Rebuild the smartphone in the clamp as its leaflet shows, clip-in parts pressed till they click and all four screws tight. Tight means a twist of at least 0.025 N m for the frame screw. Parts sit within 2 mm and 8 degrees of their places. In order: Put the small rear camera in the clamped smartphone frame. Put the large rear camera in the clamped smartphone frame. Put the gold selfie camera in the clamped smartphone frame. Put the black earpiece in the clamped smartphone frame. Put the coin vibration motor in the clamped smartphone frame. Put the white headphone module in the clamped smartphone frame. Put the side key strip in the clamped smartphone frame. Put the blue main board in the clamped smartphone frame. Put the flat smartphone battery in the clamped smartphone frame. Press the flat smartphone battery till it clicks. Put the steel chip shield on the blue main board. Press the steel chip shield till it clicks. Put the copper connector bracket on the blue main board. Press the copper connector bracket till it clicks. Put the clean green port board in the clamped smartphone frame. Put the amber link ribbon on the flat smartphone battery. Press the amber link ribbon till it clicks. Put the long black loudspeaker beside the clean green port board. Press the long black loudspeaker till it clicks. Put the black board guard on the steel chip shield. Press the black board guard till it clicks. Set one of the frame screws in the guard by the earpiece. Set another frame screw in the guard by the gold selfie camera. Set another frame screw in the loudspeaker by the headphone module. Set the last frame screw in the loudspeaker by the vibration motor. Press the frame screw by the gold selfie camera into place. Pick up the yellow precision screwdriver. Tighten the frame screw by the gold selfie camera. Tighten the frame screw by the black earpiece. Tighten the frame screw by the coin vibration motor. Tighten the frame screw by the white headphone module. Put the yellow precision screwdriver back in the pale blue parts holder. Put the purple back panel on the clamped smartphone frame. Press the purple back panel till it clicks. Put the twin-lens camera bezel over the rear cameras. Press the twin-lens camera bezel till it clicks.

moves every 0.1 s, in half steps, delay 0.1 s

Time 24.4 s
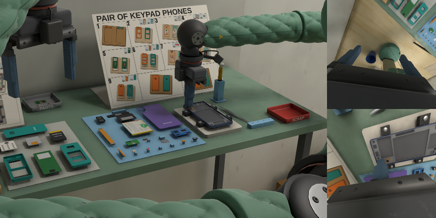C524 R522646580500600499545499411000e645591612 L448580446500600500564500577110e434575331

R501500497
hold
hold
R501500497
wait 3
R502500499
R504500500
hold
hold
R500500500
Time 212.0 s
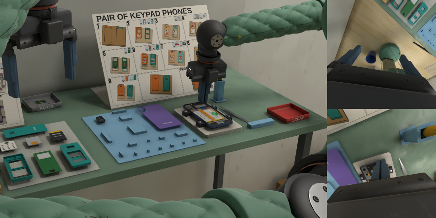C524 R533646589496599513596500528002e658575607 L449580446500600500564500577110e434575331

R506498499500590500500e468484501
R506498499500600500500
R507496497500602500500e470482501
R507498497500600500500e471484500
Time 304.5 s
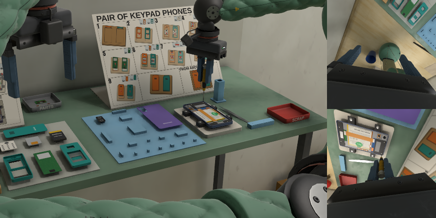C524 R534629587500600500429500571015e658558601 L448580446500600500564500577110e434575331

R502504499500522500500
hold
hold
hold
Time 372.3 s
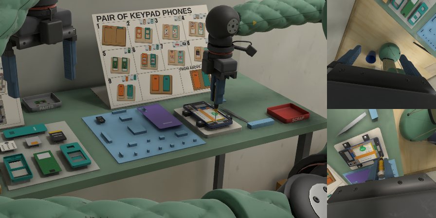C524 R539629549499600500516500401015e651572607 L448580446500600500564500577110e434575331

R502504499500610500500e497484497
R502506499498610501500
R502504499500612500500e495486498
R503504501500612500500
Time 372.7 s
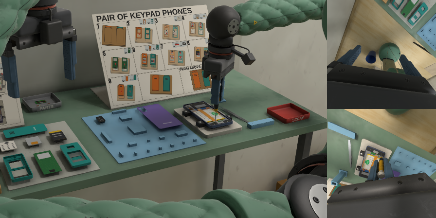C524 R539629549499600501431500428015e651568606 L448580446500600500564500577110e434575331

R503504501500612500500e494482496
R502504499501614502500
R502504499501614502500e493480494
R503504501498612501500
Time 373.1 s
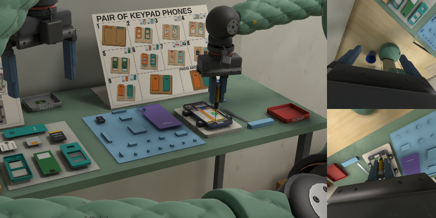C524 R539629549500600502400500494015e651564604 L448580446500600500564500577110e434575331

R503504501498610501500e493484494
R502504499500610500500
R502504499500610500500e491474491
R503504501501578502500
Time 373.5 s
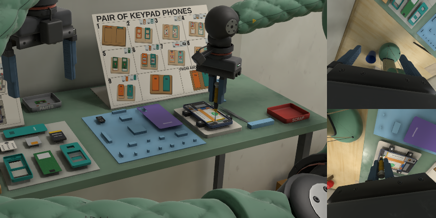C524 R539629549501600501429500570015e651559603 L448580446500600500564500577110e434575331

R504504500501532502500
hold
hold
R503498501e491496500
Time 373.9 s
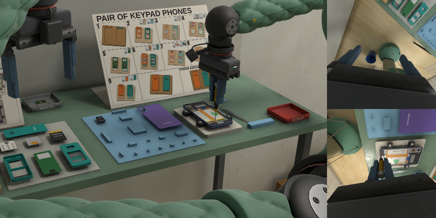C524 R539629549500600501439499579015e652558602 L448580446500600500564500577110e434575331

R503494501500492500500e493494499
R502494499502454499500e491504504
R502494499502412499500
R502498499500394500500e494526511
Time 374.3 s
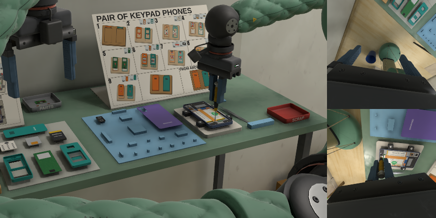C524 R539629549500600502416499554015e652559603 L448580446500600500564500577110e434575331

R502498499498392501500
R504498498500388500500e496524511
R504498498500392500500
R502498499500390500500e493522510
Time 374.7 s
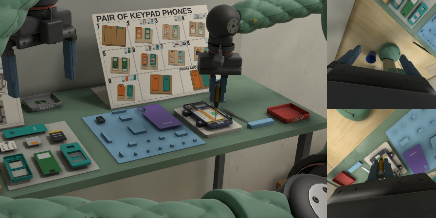C524 R539629549499600501407499464015e652564605 L448580446500600500564500577110e434575331

R502498499500392500500
R502498499500390500500e493520508
R502498499500390500500
R502498499500390500500e493520508
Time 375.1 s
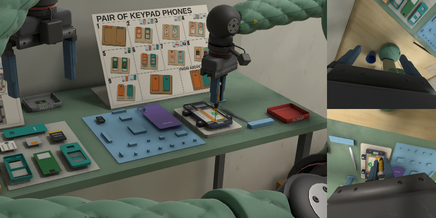C524 R539629549499600500454499411015e652569606 L448580446500600500564500577110e434575331

R504498498500388500500
R504498498500392500500e493520508
R502498499498388501500
R502498499500390500500e490516507
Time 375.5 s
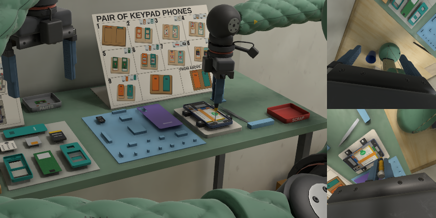C524 R539629549499600499546499411015e652573607 L448580446500600500564500577110e434575331

R503498501500392500500
R504498498499392498500e487516506
R504498498500392500500
R502498499500392500500e487516506
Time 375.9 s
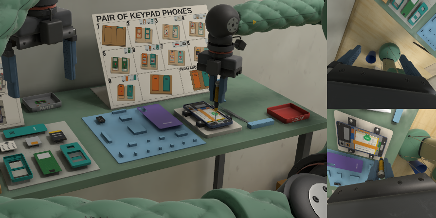C524 R539629549500600499594499465015e651576608 L448580446500600500564500577110e434575331

R503498501500390500500
R502498499500390500500e487516506
R502498499500392500500
R502498499500392500500e486512504
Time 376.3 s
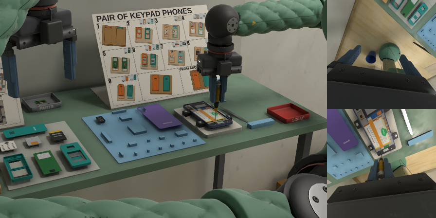C524 R539629549501600499584499555015e649580609 L448580446500600500564500577110e434575331

R502498499500390500500
R502496499500390500500e486516504
R503498501500392500500
R503498501502390499500e491514504
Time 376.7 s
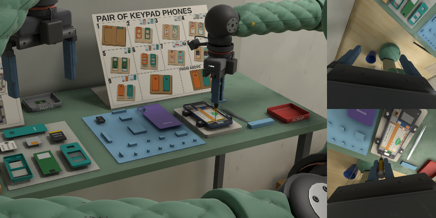C524 R539629549501600500525500597015e648583610 L448580446500600500564500577110e434575331

R502498499502424499500
R502498499500466500500
R502498499
hold
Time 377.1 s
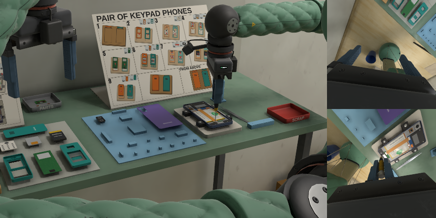C524 R539629549501600501491499600015e648584610 L448580446500600500564500577110e434575331

hold
R502498499
R502500499
hold
R502502499
hold
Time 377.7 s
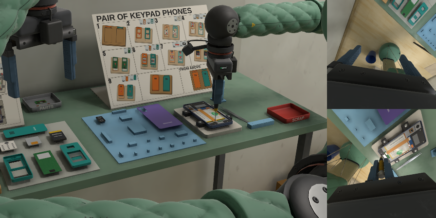C524 R539629549501600501491499600015e648584610 L448580446500600500564500577110e434575331

hold
hold
hold
R502502499
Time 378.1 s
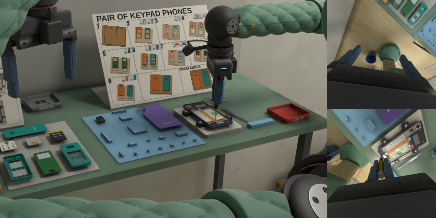C524 R539629549501600501491499600015e648584610 L448580446500600500564500577110e434575331

R502504499500506500500
R502504499500542500500e496498502
R504504498500580500500
R504504498500598500500e497492499
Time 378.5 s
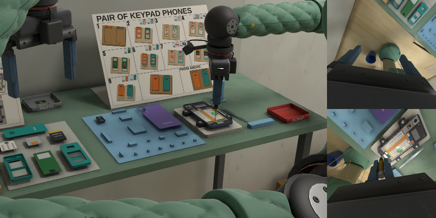C524 R539629549501600501522499597015e648583610 L448580446500600500564500577110e434575331

R502504499498598501500
R502504499498600501500e499494498
R504504498501602502500
R504504498501600502500e501490497
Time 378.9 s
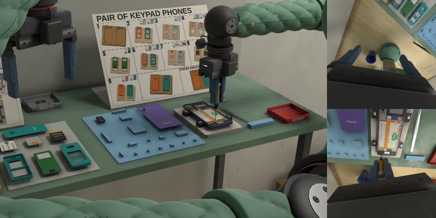C524 R539630549501600500588499548015e649580610 L448580446500600500564500577110e434575331

R502504499500600500500
R503504501500600500500e499490498
R503504501500602500500
R502504499500602500500e497492499
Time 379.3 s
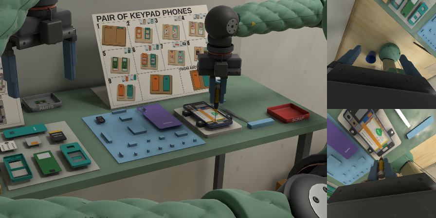C524 R539630549500600499599499484015e650578609 L448580446500600500564500577110e434575331

R502504499500594500500
R504504498500560500500
hold
hold
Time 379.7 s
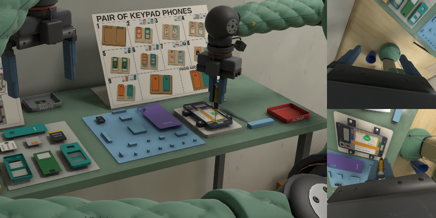C524 R539630549500600499582499443015e650576608 L448580446500600500564500577110e434575331

hold
hold
R502504499500548500500e497490499
R502504499501594502500
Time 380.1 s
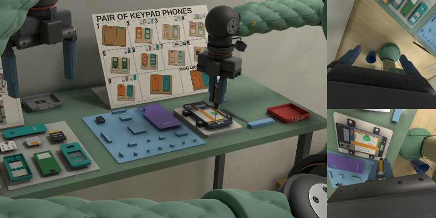C524 R539629549500600499566500425015e650575608 L448580446500600500564500577110e434575331

R502504499501610502500e499490498
R503504501501610502500e498486496
R503504501500610500500
R503504501500612500500e494486496
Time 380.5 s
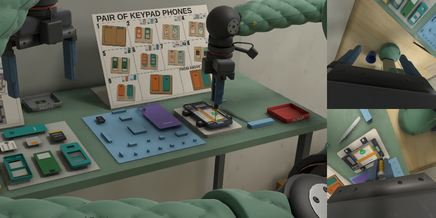C524 R539630549499600500500500400015e651572607 L448580446500600500564500577110e434575331

R502504499500610500500
R502504499501612502500e494484496
R503504501501610502500
R503504501500612500500e497484497
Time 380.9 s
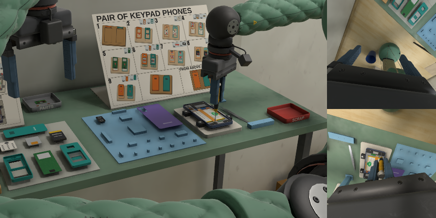C524 R539630549499600501420500441015e652568606 L448580446500600500564500577110e434575331

R503504501500612500500
R502504499500612500500e493478494
R504504498501612502500
R504504500501612502500e493482494
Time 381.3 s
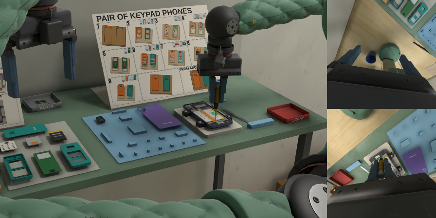C524 R539630549500600502401500511015e652563604 L448580446500600500564500577110e434575331

R504504500500592500500
R503504501498550501500
hold
R502504499500502500500
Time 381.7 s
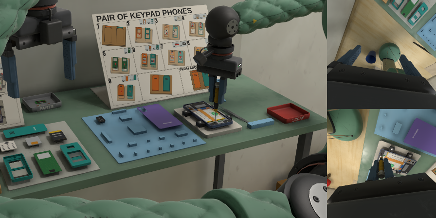C524 R539630549500600501414499551015e652561603 L448580446500600500564500577110e434575331

hold
hold
R502494499
R504484500498492501500
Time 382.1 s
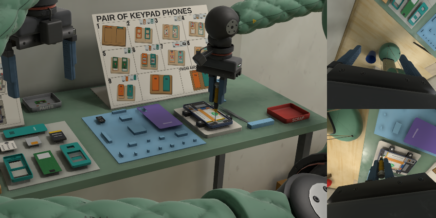C524 R539629549500600501414500551015e651561603 L448580446500600500564500577110e434575331

R508482503500454500500e503506501
R511486504500414500500e504514505
R510492502500392500500e504524509
R508498503500392500500e500526509
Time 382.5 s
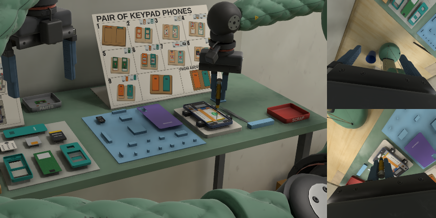C524 R540627550500600501400500499015e654563604 L448580446500600500564500577110e434575331

R508500503500390500500
R508496503500394500500e499522507
R508498503500396500500
R507498501500396500500e499520507
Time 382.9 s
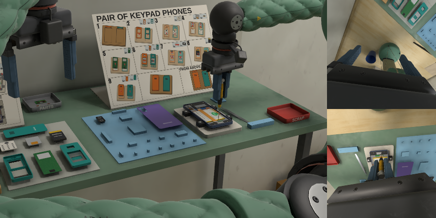C524 R542627551499600501432500426015e655569605 L448580446500600500564500577110e434575331

R507500501500396500500
R507496501500394500500e499522507
R508498503500396500500
R508498503500392500500e498520505
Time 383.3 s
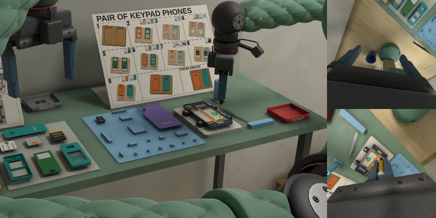C524 R543627551499600500506500400015e657573607 L448580446500600500564500577110e434575331

R507498501500396500500
R507498501500394500500e495512502
R507498501499396498500
R507498501499398498500
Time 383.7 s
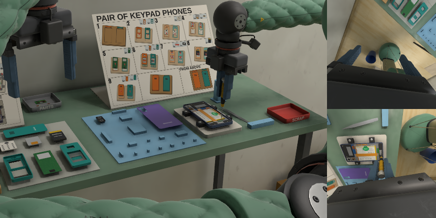C524 R544627551500600499576500435015e657576607 L448580446500600500564500577110e434575331

R508498503500394500500e498518505
R508498503500392500500
R507498501500390500500e495514504
R507498501500390500500
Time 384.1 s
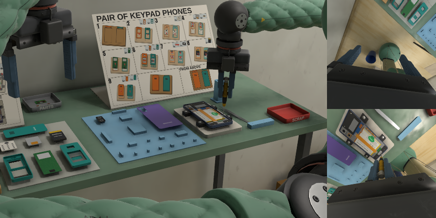C524 R545627552500600499600500510015e658580608 L449580446500600500564500577110e434575331

R508498503500388500500e497516503
R508498503499388498500
R507498501499390498500e496516506
R507498501500388500500
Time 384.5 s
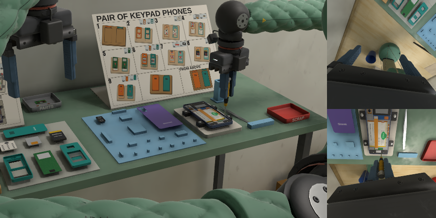C524 R546627553501600499559500581015e658583609 L448580446500600500564500577110e434575331

R508498503500390500500e499512503
R510498502500394500500
R510498502500406500500e498510501
R507504501500430500500
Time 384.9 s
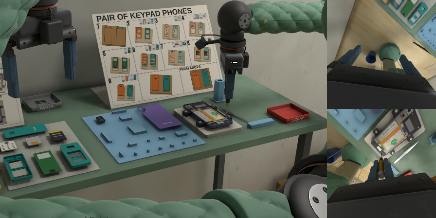C524 R548627554501600500483500599015e660586609 L448580446500600500564500577110e434575331

R505506502500458500500
hold
R502498499500496500500
hold
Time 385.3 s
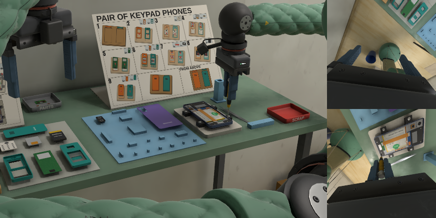C524 R549628554501600500465500594015e660587609 L448580446500600500564500577110e434575331

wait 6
R502500499
R502504499503500501500
R502504499
R504502498
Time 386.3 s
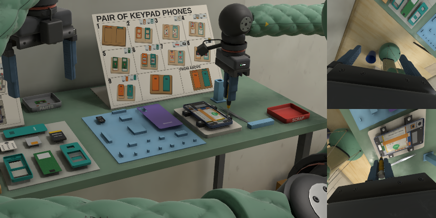C524 R549629554501600502465499594015e660588609 L448580446500600500564500577110e434575331

hold
hold
hold
hold
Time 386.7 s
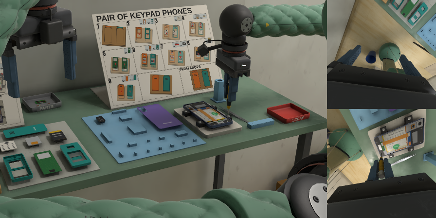C524 R549629554501600502465499594015e660588609 L448580446500600500564500577110e434575331

R502502499
R502504499499506498500
R502506499500546500500
R502506499500588500500e496494500
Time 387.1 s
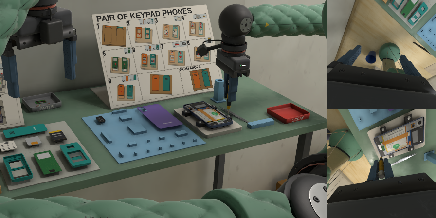C524 R549629554501600501479499598015e660588609 L448580446500600500564500577110e434575331

R502504499500608500500
R502506499500610500500e497490499
R502506499501608502500
R502504499501610502500
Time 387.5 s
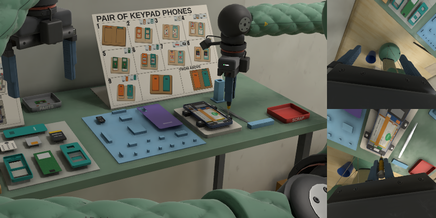C524 R549629554502600500557499582015e661585608 L448580446500600500564500577110e434575331

R502504499500612500500e500494500
R502506499498612501500
R502506499501612502500e504492498
R502504499501612502500
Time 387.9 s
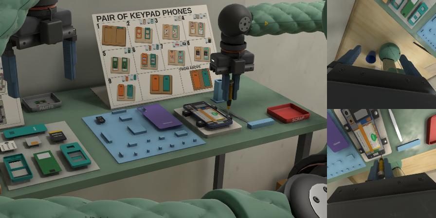C524 R549629554501600499599499513015e662583608 L448580446500600500564500577110e434575331

R502504499500612500500e499492498
R502504499500612500500
R502504499500612500500e499490498
R502504499501612502500
